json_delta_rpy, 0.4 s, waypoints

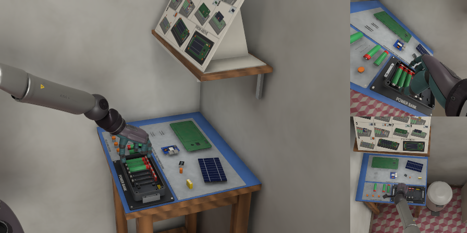R 544 13 54, 2 -1 -100, 95 -30 2, 48, tips 15 4 125, 15 88 126, 7 45 63, -10 43 56, -22 42 51. Base. Camera -9 -928 771, 53 71 -47, 80 -60 0

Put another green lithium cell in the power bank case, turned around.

{"arm": {"position": {"x": -0.3, "y": -0.3, "z": 3.0}, "grip": 0.49, "thumb": {"thumb_x": 0.0, "thumb_y": 1.0, "thumb_z": 0.0}, "index": {"index_x": 0.0, "index_y": 0.2, "index_z": 0.0}, "middle": {"middle_x": 0.0, "middle_y": -1.0, "middle_z": 9.7}, "ring": {"ring_x": 0.0, "ring_y": -2.0, "ring_z": 6.0}, "little": {"little_x": 0.9, "little_y": -2.0, "little_z": 6.5}}}
